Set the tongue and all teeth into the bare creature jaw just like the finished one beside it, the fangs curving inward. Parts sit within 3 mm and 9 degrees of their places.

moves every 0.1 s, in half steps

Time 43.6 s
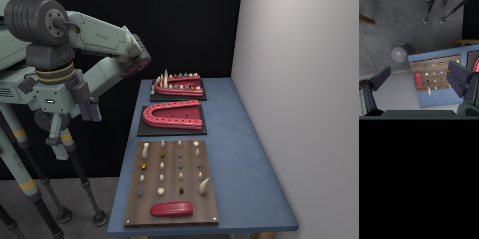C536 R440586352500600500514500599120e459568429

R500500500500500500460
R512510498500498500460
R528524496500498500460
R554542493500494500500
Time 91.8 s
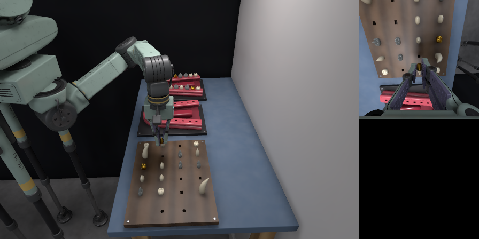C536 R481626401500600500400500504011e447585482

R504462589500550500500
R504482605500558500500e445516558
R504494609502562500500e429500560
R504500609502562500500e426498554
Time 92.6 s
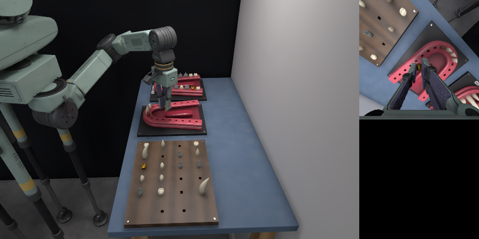C536 R483621444500600500437500577011e421588503

R504502609502564500500e435494524
R504508595500556500500e445500520
R503516583500548500500e461512516
R504518558502534500500e471506510
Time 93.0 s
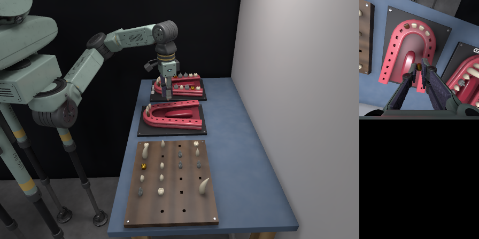C536 R484623464500600499472501596011e409589507

R502516538502524500500e476490503
R500508518e484486499
Re494494499
hold
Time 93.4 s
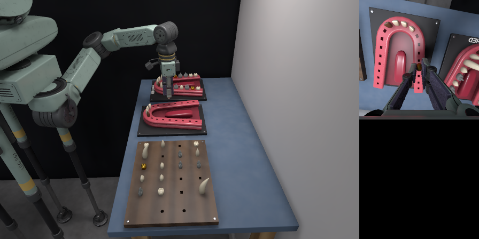C536 R484625469500600500482500598011e406588508

hold
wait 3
R502514500500502500500
R502528500498502500500
R502534500
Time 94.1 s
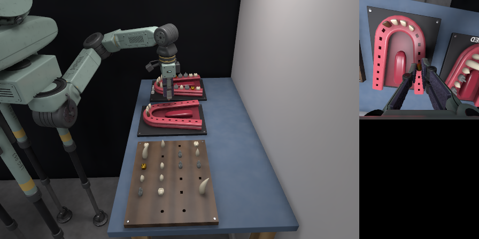C536 R484627469500600500483500599011e406589508

R500528500
R500522500
R500518500
R500510500
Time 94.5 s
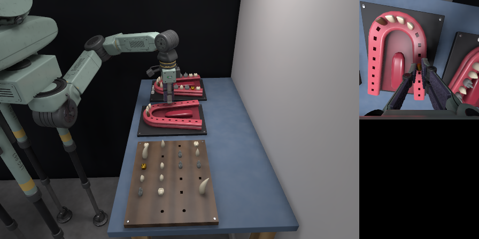C536 R484632469500600499483501599011e406592509

hold
hold
R500506500
R500512500
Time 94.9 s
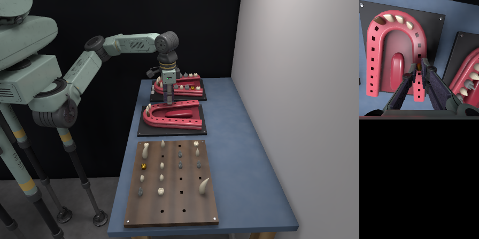C536 R484634469500600499483501599011e406592509

R500512500
R500508500500500500519
hold
hold
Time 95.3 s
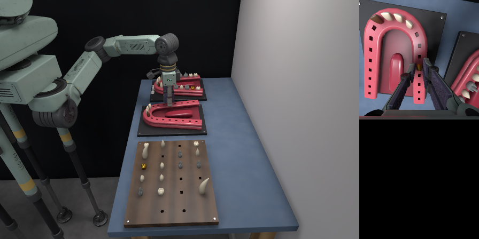C536 R484635469500600499483501599021e406593510

hold
hold
hold
R500498500
R500490500
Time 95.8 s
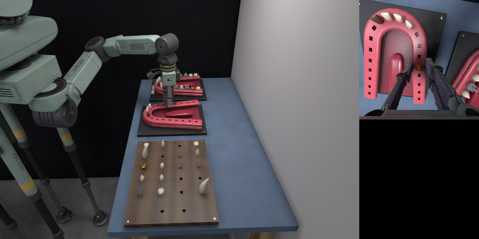C536 R484635469500600499483501599030e406593510

R500480500
R500466500
R501454496500498500500
R499458478500490500500
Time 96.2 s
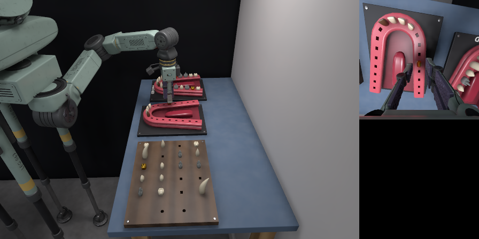C536 R484629469500600499482501598030e406590509

R499470455500478500500
R498486423500464500500e520458477
R497494396500450500500e533454471
R495500376500440500500e553474471
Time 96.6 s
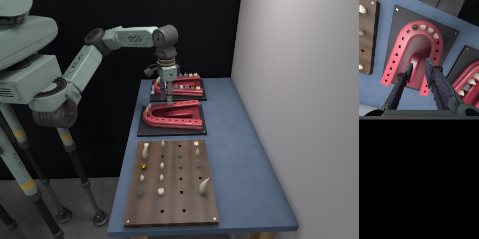C536 R484624454500600500459500591030e411582504

R496500372500438500500e564480466
R497502368498436500500e575488460
R497500368498436500500e585500456
R495500366498434500500e594512450
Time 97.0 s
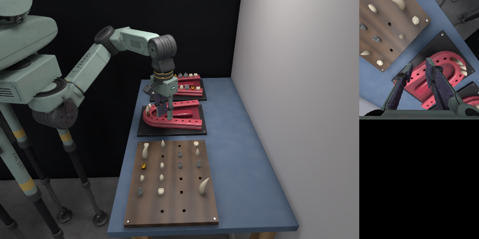C536 R483625428500600500424500565030e426580496

R495502370500436500500e589502438
R497512366500434500500e591504428
R498522374498438500500e591518426
R497532386498444500500e575514429
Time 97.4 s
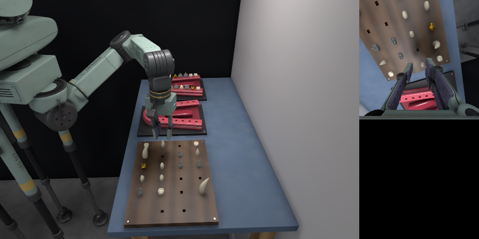C536 R482627401500600501403500525030e445581481

R496538403498452500500e562514434
R498530431500464498500e547524453
R499520455498476498500e533524471
R502510479498488498500e512508487
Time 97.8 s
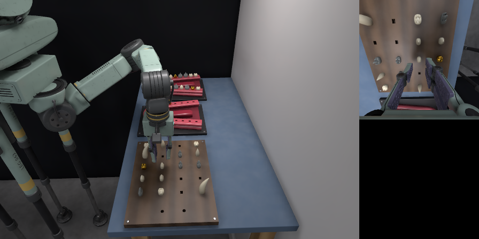C536 R481633385500600500400500498030e455585471

R501504494
hold
hold
hold
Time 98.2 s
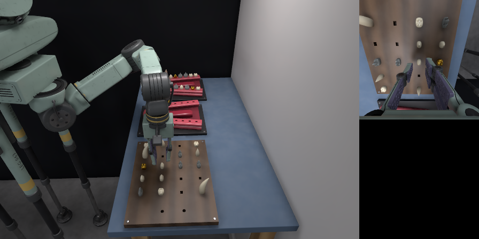C536 R481633384500600500400500497030e455585470

R500516500
R500534500
R500540502
R500534500
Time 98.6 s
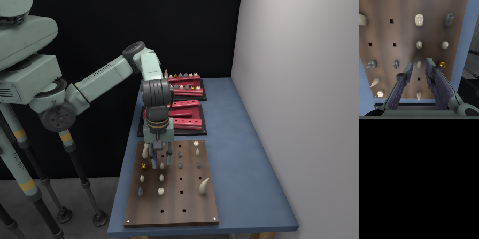C536 R481639384500600500400500497030e456587471

R500522500
R500514500500500500470
hold
hold
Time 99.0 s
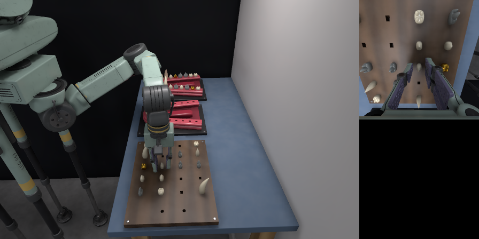C536 R481642384500600500400500497026e457588471

R500500500
hold
hold
hold
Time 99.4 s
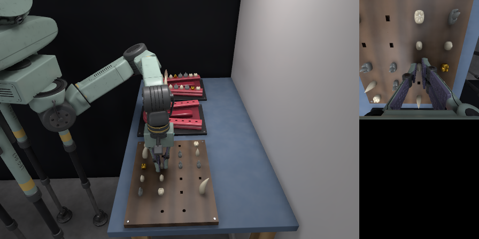C536 R481642384500600500400500497011e457588471

hold
R500498500
R500488500
R500474500
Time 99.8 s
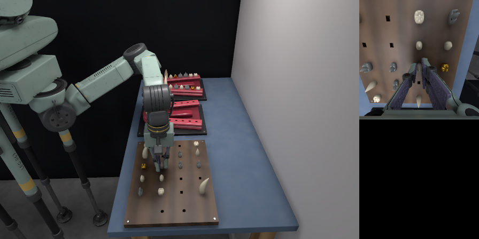C536 R481641384500600500400500497011e456588471

R500454500
R501438504500502500500
R498430521500510500500
R499432545502522500500
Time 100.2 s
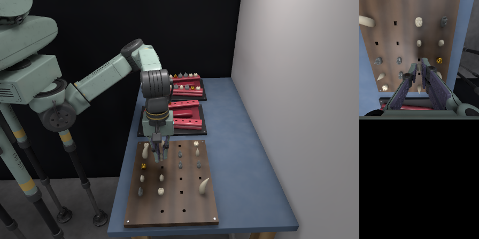C536 R481630386500600500400500499011e454584471

R497446576500536502500
R497462603500550502500
R495480622500560502500e440524584
R494494630502564500500e426520585
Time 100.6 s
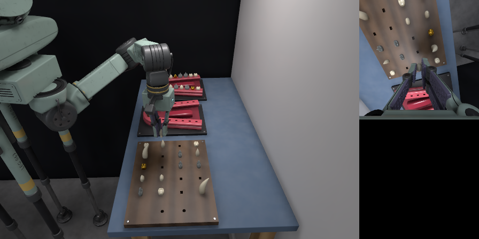C536 R481621405500600499405500532011e445587485

R494500628502562500500e414508577
R494504630502564500500e404500569
R494502630502564502500e398490560
R494500630502564502500e400488549
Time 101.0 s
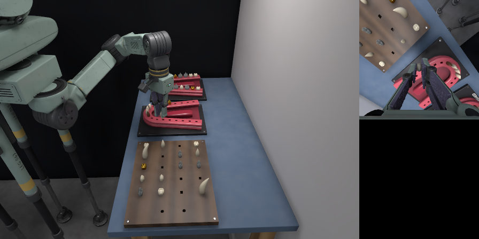C536 R480621432500600499429500570011e426588500

R496500628502564500500e411500541
R496502629502564500500e414504536
R495510613500556500500e423498524
R496518597502548500500e436498517
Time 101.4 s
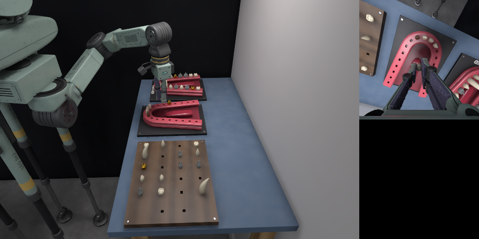C536 R479622457500600499464501593011e408588507

R498520570502536500500e460508512
R501516543502522500500e484516510
R500508520502512500500
hold
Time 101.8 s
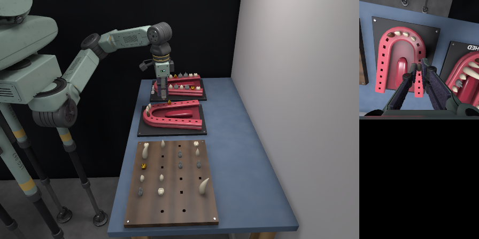C536 R479625468500600500482500598011e403590510

R500500500500500500500
hold
hold
R500500498
hold
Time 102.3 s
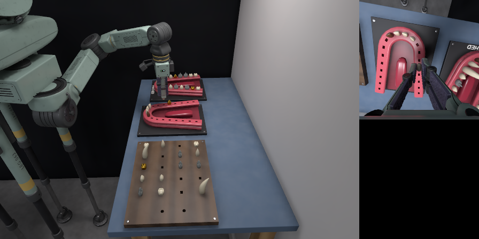C536 R478625468500600500482500598011e403590510

hold
hold
R500514500498500500500
R500526500
R498532500
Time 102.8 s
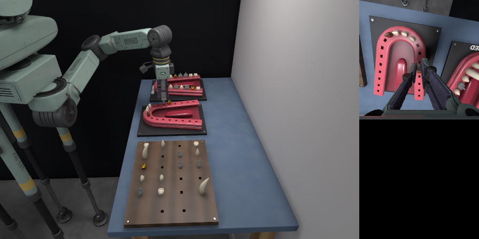C536 R479628468500600499482501598011e403592510

R498528500
R500522500e494500501
R500518500e493490497
R500510500e495490497
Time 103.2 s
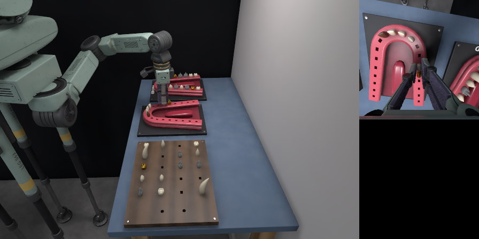C536 R478633468500600499482501598011e401592511

hold
hold
hold
R500506500
R500512500
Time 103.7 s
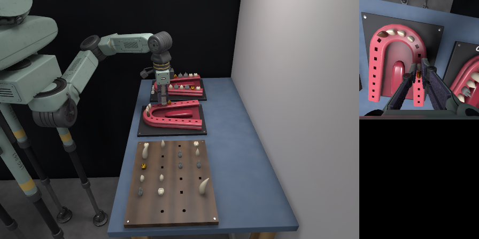C536 R478633468500600499482501598011e401592511

R500514500
R500510500498500502519
hold
R500502498500500500500
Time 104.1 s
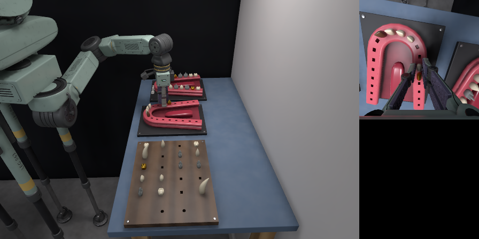C536 R478635468499600499482501598018e401593511

hold
hold
hold
R500498500
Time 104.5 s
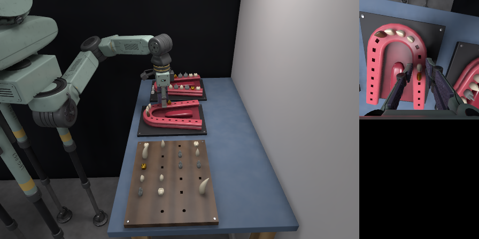C536 R478635468500600499482501598030e401593511

R500490500
R500480500
R500466500
R500456498
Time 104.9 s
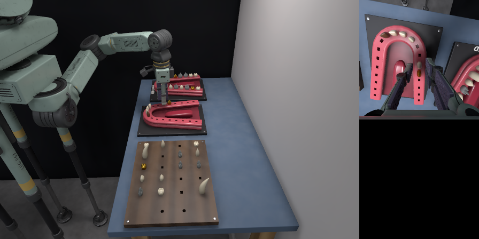C536 R478630468500600499482501598030e401591510

R502458479500492500500
R501470457500482500500
R504484423500468500500
R503496399500456500500e548468474
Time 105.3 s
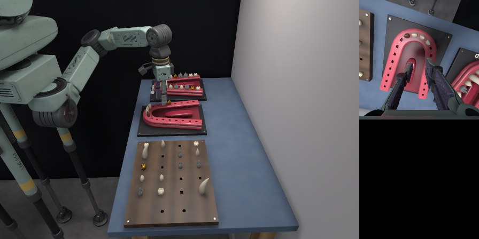C536 R479624457500600499467501594030e405585507

R505500378500448500500e563472469
R506500372500446500500e577482466
R506500370498444500500e583484458
R506500370498444500500e592494452
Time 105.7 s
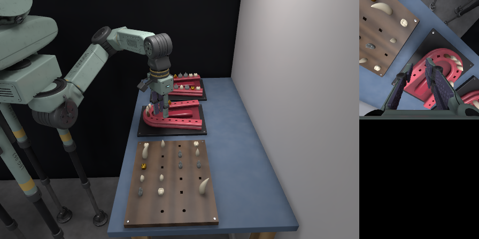C536 R480625431500600500434500575030e420580500

R504502372500444500500e593494444
R506500372500444500500e595500437
R506500370498444500500e595504427
R506502370498444500500e593508419
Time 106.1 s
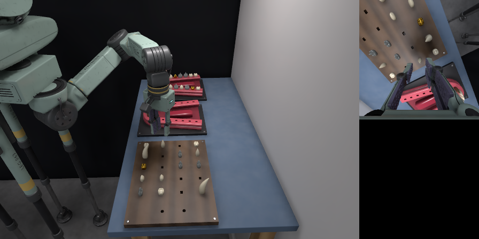C536 R481625404499600500410499544030e439580486

R506512374500446498500e584506415
R506522372500446498500e583516409
R505534387498450500500e566516417
R503538407498458500500e546510429
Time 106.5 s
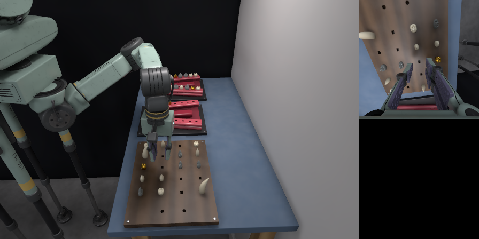C536 R481630380499600500400499509030e456582467

R503532434500470498500e536516448
R503520456500480498500e530528467
R502510481e518524486
R501504494
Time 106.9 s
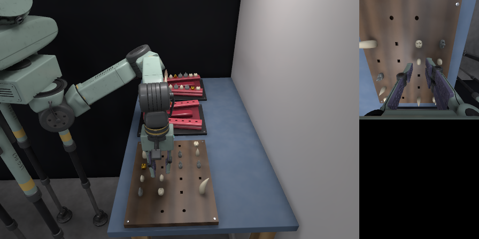C536 R482633372500600501400500497030e462585459

hold
hold
hold
R502516500
R502532500
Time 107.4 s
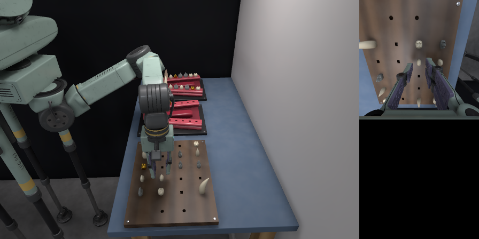C536 R482635372500600500400500497030e462586459

R500540500500498500500
R500534500
R500524500
R500514500500500500470
